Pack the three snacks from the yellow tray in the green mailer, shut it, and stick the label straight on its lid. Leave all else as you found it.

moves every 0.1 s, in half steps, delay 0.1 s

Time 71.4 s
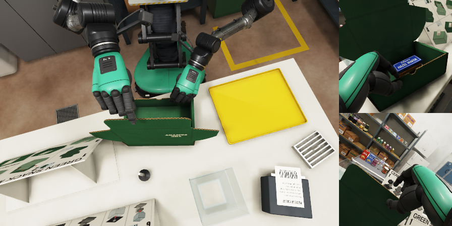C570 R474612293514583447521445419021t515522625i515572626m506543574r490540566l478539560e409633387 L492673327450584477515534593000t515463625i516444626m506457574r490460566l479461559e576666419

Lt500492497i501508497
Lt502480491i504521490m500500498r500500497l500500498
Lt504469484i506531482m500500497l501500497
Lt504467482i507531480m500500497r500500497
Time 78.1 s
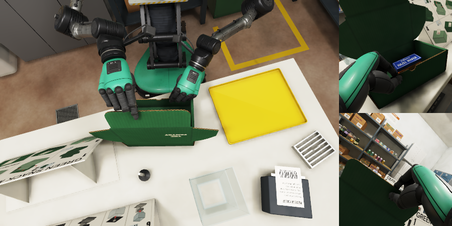C570 R474619296520565426516424437000t516538624i517551625m506545562r490543556l478542551e400650392 L492675328449583476515536592000t521454621i516445626m506455563r490457556l478458551e576667421

R497520503463500491500
R497520503461500491500
R498522501461500491500
R500524502461500491500e524572538
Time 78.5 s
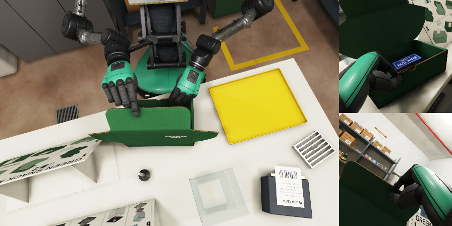C570 R474621298523543413511410459000t515538623i517551625m506545562r490543556l478542551e401663398 L492675328449583476515536592000t521453621i516445626m506455563r490457556l478458551e576667421

R499528504463500491500
R501534506471500493500
R501538506481500496500
R500538508
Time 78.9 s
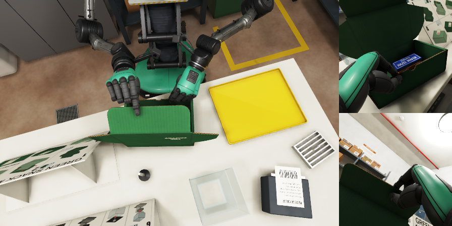C570 R474625300524520405505402480000t514539623i517551625m506545562r490543556l478542551e407676406 L492675328450583476515536592000t521453621i516444626m506455563r490457556l478458551e576667421

R500538508500498500500
R500536510506498501500t505529485i506469482
R502538511508500502500
R502536509508500502500
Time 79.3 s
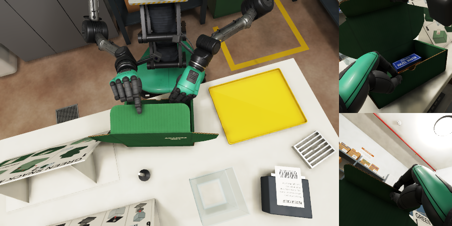C570 R473630303525521405505402480000t515540623i517551625m506545562r490543556l478542551e406679410 L492675328450583476515536592000t521453621i516444626m506455563r490457556l478458551e576667421

R501534506508500502500 Lt498476487i508537479
R501532506510500502500t503517494i503484493
R500534510512500503500t500501499i500501500
R500536510511500505500t500501499i500502500
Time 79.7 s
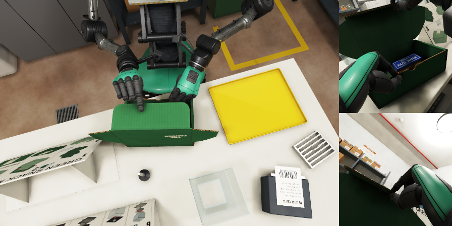C570 R473635307525526407506403475000t514537624i517551625m506545562r490543556l478542551e404681412 L492675328449583476515536592000t521453621i516444626m506455563r490457556l478458551e576667421

R499538506511500505500t500500499i500502500
R498530500510500502500i500499499
R499520496508500502500t500499500i500498499
Rt501492500i500505498m500500502r500499502l500499501
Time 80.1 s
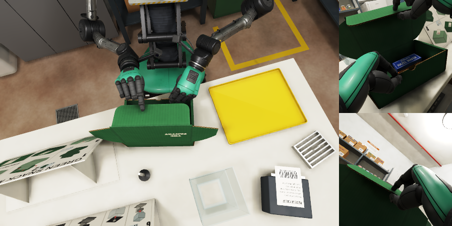C570 R473640308525531408508405470001t514536623i516559626m506545562r490543556l478542551e402681414 L492675328449583476515536592000t521453621i516444626m506455563r490457556l478458551e576667421

Rt501489500i499507498m500499507r500498506l501498505
Rt501492501i499507498m500499505r500499505l500498504
Rt500498501i499504499m500499507r500499503l501498504
Rt500502501m500500505r500500502l501498503
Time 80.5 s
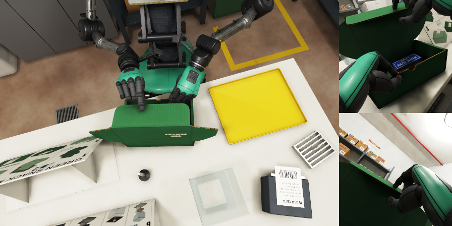C570 R473641308524532408508405469015t515526624i515569625m506544568r490541561l478540555e401681413 L492675328449583476515536592000t521453621i516444626m506455563r490457556l478458551e576667421

Rt500502500i500498500m500500505r500500502l501499503
Ri500496500r500500502
Ri501494500r500500502
Ri501493500r500500502l500500501
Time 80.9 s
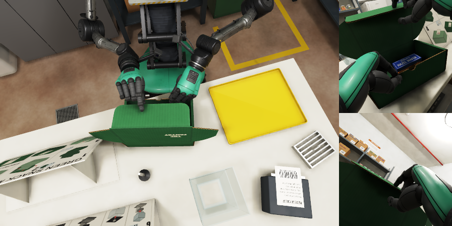C570 R473641308524532408508405469014t515528624i514571625m507543573r490541563l479539558e401681413 L492675328449583476515536592000t521453621i516444626m506455563r490457556l478458551e576667421

Ri501493500r500500502
R499500496t500495500i500498500l500501501
R498488501506500501500m500500501r500499501
R499470506512500503500e475468476
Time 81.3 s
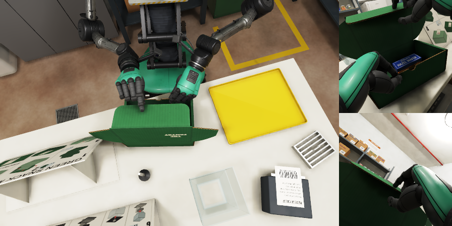C570 R473640308524532409508405469015t515526624i515569626m507543574r490541565l479539559e401680413 L492675328449583476515536592000t521453621i516444626m506455563r490457556l478458551e576667421

R499446498519502505500t500496500i500502499e472442454
R498426489525502506500t500498500e479424440 L499522498t498483492i505527487
R495416495525500506500t500496500i500504499e482422443 L499514498t499495498i501508497
R485424511524496502500i500504500e478434462 L499506498t500501500i500499500
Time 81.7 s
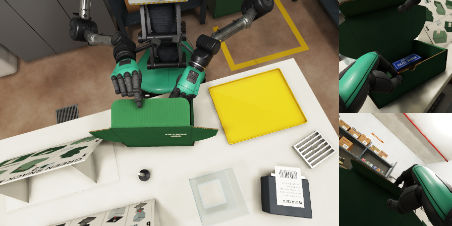C570 R473629308522545414511411456020t515522624i515571625m507543574r490540566l479539559e396667402 L492675328450583476515536592000t521453621i516444626m506455563r490457556l478458551e576667421

R450454530521490490500e447464500 L499500498t500501500i500499500
R418486543519486478500i500501501e417492538 L499492498
R395516537520482468500e400506567 L500480500t499500500
R394528525521482462500 L504462499t499503500i499498500
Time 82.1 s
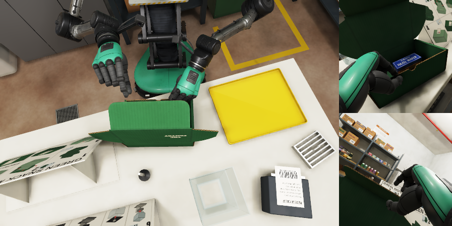C570 R459623316535555425506418443025t515519624i515575625m507543574r490540566l479539559e382663408 L492674327450584477515534593000t521456622i516442627m506455563r490457556l478458551e576666420

R409536510522492458500 L515442497498500501500t497513501i499491498m500500502r500501502l500501503
R434536499522506456500 L532430493494500507500t496509502i500497499m500503504r500502506l500501504e525470500
R458536488522516456500 L565434486483500519500t496512502i500495499m500501505r500501504l500501503
R473534484522522458500 L593444480472498531500t497508501m500501508r500503504l501502503
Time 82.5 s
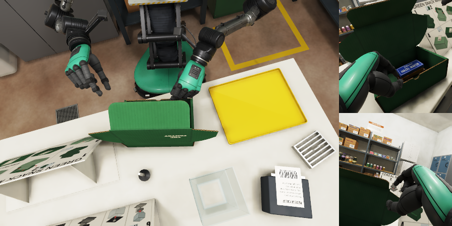C570 R446629317551554433486428432025t515519624i515574626m507543574r490540566l479539559e375668418 L496662326448581474514538592004t518466623i515437626m507457566r490459560l478459554e581661421

R480530479522526460500 L602454476471492538500t498512501i500492500r500502504l501501504
R484528480521526462500 L597460473474484539500t498505500i499498500m500500505l501501504
R485530478521528462500 L573470470487474538500t499507500i499494500l500500502
R483532478523528462500e553526492 L548478470502466535500i500495500m500500502r500500502l500500501
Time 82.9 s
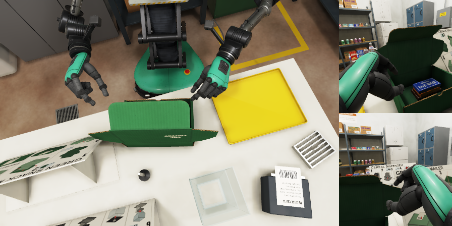C570 R441635312554549431453450427025t515519624i515574626m507543574r490540566l479539559e386677417 L516651320432557454491556583017t515476624i515431625m507457573r490461564l479461559e587662432

R485530478521528462500e552520489 L528486469513462534500r500499501l500500501
R484528480521528462500 L519488470517460533500i500498500r500499501
R486528480521528462500 L515492473519460531500i500499500r500499501
R485526476521528464500 L513490472520458529500
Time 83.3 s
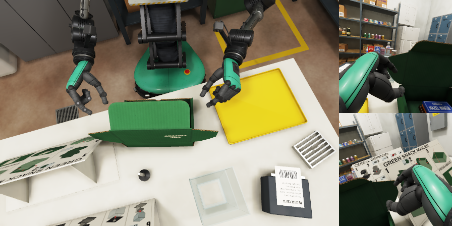C570 R438641307554544428429478433025t515519624i515574626m507543574r490540566l479539559e396681415 L521647314433547442459541581023t515480624i515427625m507457574r490460566l478461560e575675430

R483526467520524468500 L511492472520458529500
R480524461517520471500 L509490471520460529500t500501500
R484516461510512484500 L506488473522460530500
R488508471503506495500 L507490471522460528500
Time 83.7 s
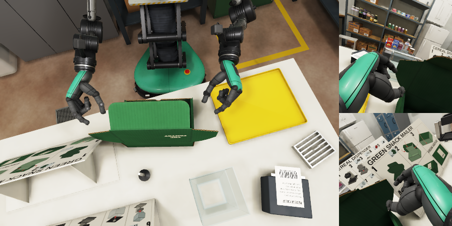C570 R434645300552542426418500442025t515519624i515574626m507543574r490540566l479539559e404680411 L524645307441543431431519570024t515480624i515426625m507457574r490460566l478461560e560681422

R493502484 L511492463519464525500
L512496456515470522500
L512498458509480512500
L510502467
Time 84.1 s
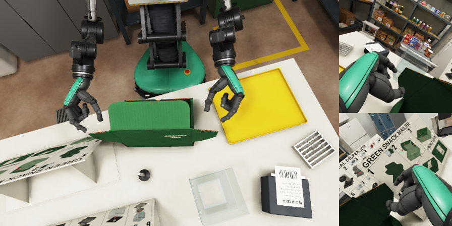C570 R433646298552542426418500443025t515519624i515574626m507543574r490540566l479539559e405679410 L527643300449542425417501556024t515481624i515426625m507457574r490460566l478461560e550678412

L506504483
L501502496500500500500
hold
hold
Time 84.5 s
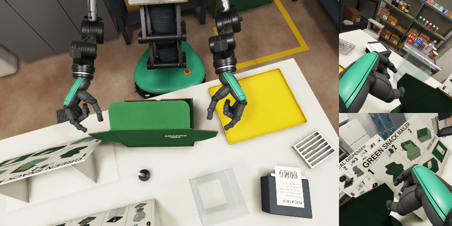C570 R433646298552542426418500443025t515519624i515574626m507543574r490540566l479539559e405679410 L528644297450542424416500555024t515481624i515426625m507457574r490460566l478461560e549677411

L500500500
hold
R500498502
R501498504
R501498504
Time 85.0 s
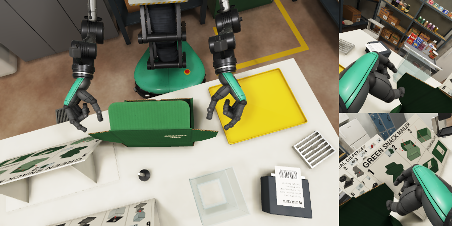C570 R433646298552542426418500443025t515519624i515574626m507543574r490540566l479539559e405679410 L528644296450542424416500555024t515481624i515426625m507457574r490460566l478461560e549677411

hold
hold
R498496483 L499502487
R496494466500498500500 L496506474
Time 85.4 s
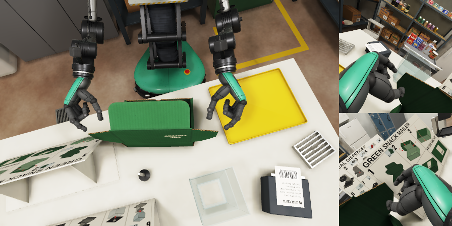C570 R433645297552542426418500443025t515519624i515574626m507543574r490540566l479539559e405679410 L528644296450542424416500555024t515481624i515426625m507457574r490460566l478461560e549677411

R499494461 L496506466
R505498468t500501500i500499500 L493502470i500501500
R517498481t500505499i500495499m500500499e505488487 L484498480t500495499i500505499m500500499r500500499l500500499
R527498492t500502500i500497500m499500500e498488489 L473496492t500498500i500502500m499500500r499500500l501500500
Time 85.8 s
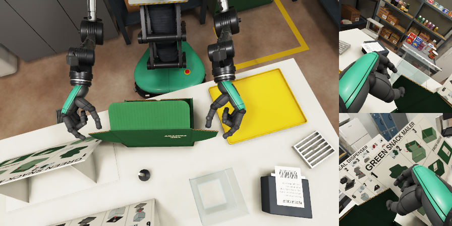C570 R435645290552543426418500442023t515521624i515573625m507543574r490540566l479539559e406675406 L526645290450542424416500555023t515480624i515428625m507457574r490460566l478461560e546675408

R529500499t500504500i500495500e501492494 L469498499t500496500i500504500r500500501
R526498502i500496500e507496496 L473498500i500504501r500500501
R518500502t500503500i500495500e500498498 L484500500t500497500i500505500
R510500502t500503500i500495500m500501500e492496498 L491500502t500497501i500506500
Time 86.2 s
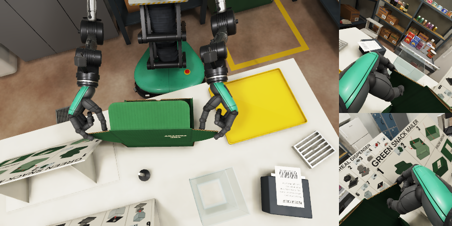C570 R440645290552542426418500442016t515525624i515568626m506543574r490540566l479539559e407674405 L521645289450542424416500555016t515476624i515432626m506457574r490460566l479461560e543674407

R501500502t500504500i499500500e490498500 Lt500497500i500501499
R497498503i500501500 L501498502t500496500
Rt500504500 L503500503t500495500
R494498501t500503500 L505498503
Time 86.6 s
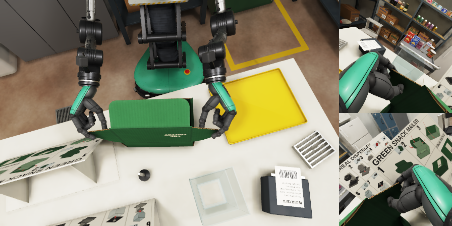C570 R440645291552542426418500442013t515528624i515569626m506544574r490540566l479539559e405674404 L521645290450542424416500555012t515472624i516433625m506457574r490460566l479461560e544675407

R495500503t500503500 L505500503t500496500i500498500
R494500507t500503500 L506500508t499496500
R495500513t500503500 L505500513t499496500i499498501e513504507
R496500518500502500500t500503500 L504500517500498500500t500496500i499498500
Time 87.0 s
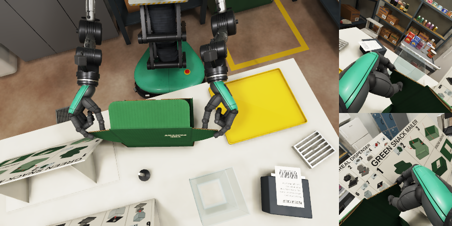C570 R438645292552543426418500442009t515533624i516569626m506544574r490540566l479539559e405674405 L522645291450542424416500555008t515466624i515430626m506457574r490460566l479461560e545675408

R499500522500514500500t500503500 L501500521502486500500t500496500
R504500526500526500500t500503500e512504503 L496500526502474500500t500496500e489504504
R512502527500534500500t500503500e519500498 L487500528500466500500t500496500e492498498
R516500528500534502500t500503500e518496492 L483498529498466500500t500496500i500499500e496492493
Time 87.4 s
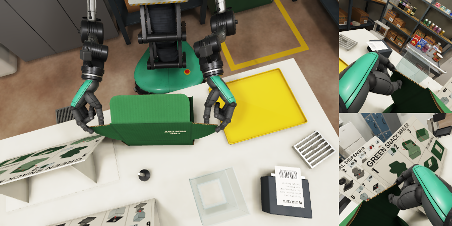C570 R439645297538542418409500458006t515536624i515570626m506544574r490540566l479539559e406675406 L521645296465542417408500539004t515462625i515428625m506457574r490460566l479461560e544676409

R522500528500528500500t500503500e510492490 L479498528498472500500t500496500e498492491
R525498526500518500500t500503500e499488487 L476498525500480500500t500497500e494494492
R525498524500510500500t500503500e492486490 L472498524t502489495i502516497m501500498r500500498l500500499
R530500523t500499500i500494499e497494493 L468498521t504478489i504530492m501500497r500500497l500500497
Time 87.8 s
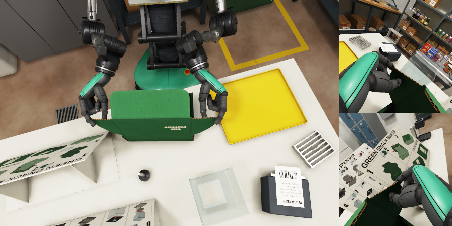C570 R442645302528542414405500469005t515540624i515575626m506544574r490540566l479539559e407674404 L518645301475542413404500527000t514456623i515424625m506457574r490460566l479461560e543675407

R533500518t501511495i502480495m500500498r500500498l500500499e507498497 L467498517t505472484i505538487m500500497r500500497
R532502513t503523489i504467490m500500497r500500497l500500497 L468500513t504480488i504528489m500500497r500500497l501500497e495498497
R521500507t504529485i505465486m500500497r500500497l501500497 Lt503480489m500500497r500500497l501499497e501494496
Rt504521489i505475489m500500497r500500497 L491500502t503480488m500500497r500500497
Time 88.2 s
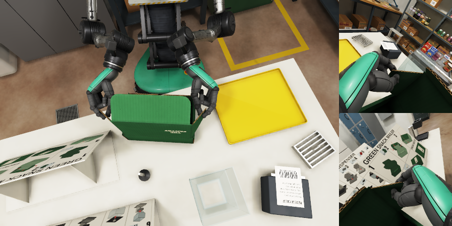C570 R447645305528542414405500470000t516549620i516561624m506544571r490540563l479539557e408674404 L513645303475542413404499527000t516448620i517437624m506457570r490460562l479461556e542675407

Ri504474488m500500497r500500497l501501498 Lt503479488m500500497r500500497l500500498
Rr500500497l500500498 Lm500500497r500499497l500500498
Rm500500497r500500497l500500498
Rt503517491i503477490m500500497r500501497l500500498 Li504526489m500500497r500499498l500499498
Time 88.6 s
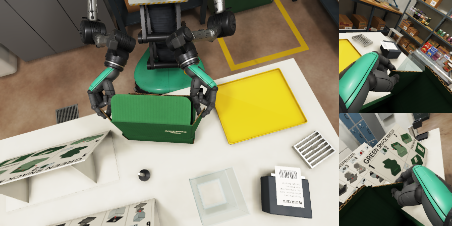C570 R447645305528542414405500469000t516550620i518561624m506544568r490540560l479540554e408674404 L513645303475542413404500527000t516447620i516436624m506457566r490459558l479460553e542675407

R504498501t502511494i502482493m500500497l500501498
R505498503t501508497i501485495m500500497r500501498l500501498
R510498502t501505498i501488496l500501498 Lm500499498r499499499l500499499
R515498499t501503499i500490497m500501498r499501499
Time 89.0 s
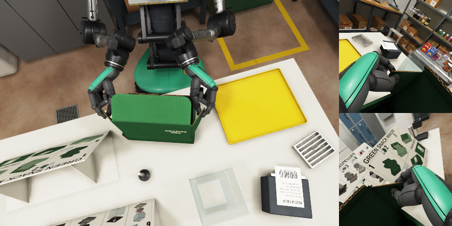C570 R447645305528542414405500469000t515549621i516562624m506544564r490541557l478541552e408674404 L513645304475542413404500527000t515448620i515436624m506456563r490458557l478459551e542675407

R519500498500498500500t501502499i501491497l500501499e506494493
R523500497t501502499i501492497r500501499e500488490 L498500500m500499500r500499499
R523500497t501503499i501491497r500502499e501486488
R523498497500500500500t501503499i501492498e503486488
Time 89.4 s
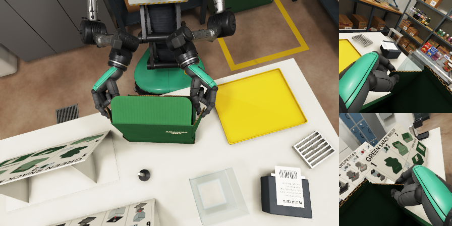C570 R451645305528542414405500469000t516548621i516561624m506545563r490542556l478542551e409672402 L513645304475542413404500527000t515448620i515436624m506455563r490458556l478459551e542675407

R525498500i501493498e505486489
R522498501500502500500e505484489
R518500500i501493498e503484488
R515500499500502500500t500503499e500486490
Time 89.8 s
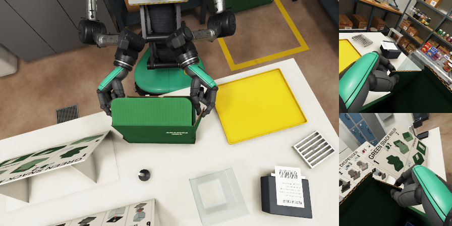C570 R454645305527542413404500471000t516547622i516562624m506545563r490543556l478542551e409669400 L513645304475542413404500527000t515448620i515436624m506455563r490458556l478459551e542675407

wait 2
Ri501494499
hold
Lt503482490i504523491
R502500499502498500500t500504498i501493498 L495500503t503487493i503518494
R504500499 L493498504500504500500t502491496i502514496
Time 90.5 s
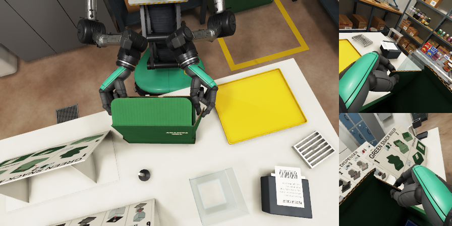C570 R455645305526542413404500471000t516546622i516562624m506545563r490543556l478542551e409668400 L513645304475542413404500527000t515448620i515436624m506455563r490458556l478459551e542675407

L487498505t502493497i502511497
R506500499 L482498506500506500500t501495498i502509498
R506500501500498500500 L478500507500506500500i501508498
R507500504 L477502509500508500500t501495498i501507499
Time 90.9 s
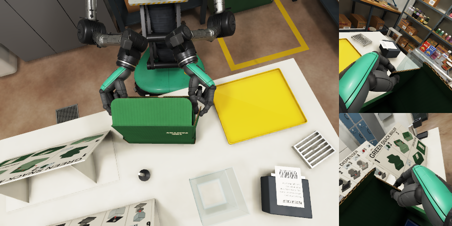C570 R456645305526542413404500471000t517546622i516561624m506545563r490543556l478542551e410668399 L510645305472542414405500530000t516449621i516436624m506455563r490458556l478459551e541676408

R506502508 L477504511500506500500
R506504512500496500500t499505498 L479506512500506500500t500494498r500499500
R505508515 L482508514500506500500
R506508518 L486510515i501507498
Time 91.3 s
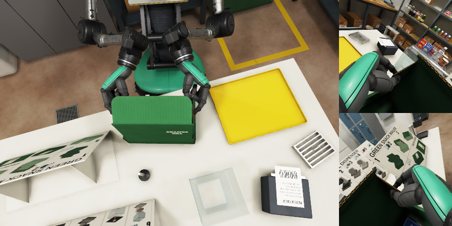C570 R456646307528542414405500470000t516546622i516561624m506545563r490543556l478542551e409669401 L506646307469542415406500534000t516451622i515435625m506455563r490457556l478459551e541677409

R507508516 L491510514
R506508512 L495510511i501507498
R503506507
hold
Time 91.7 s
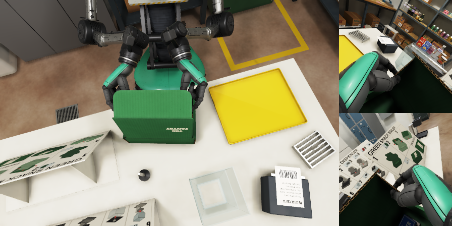C570 R457647310528542414405500469000t516546622i516562624m506545563r490543556l478542551e408671402 L505648310468542415406500535000t516451622i515435624m506455563r490457556l478459551e541679410

L498502500i501507499
hold
R504502501
R505506505 L499506506
R505510513 L501510515
R506516520498498500500 L501516521e515510514
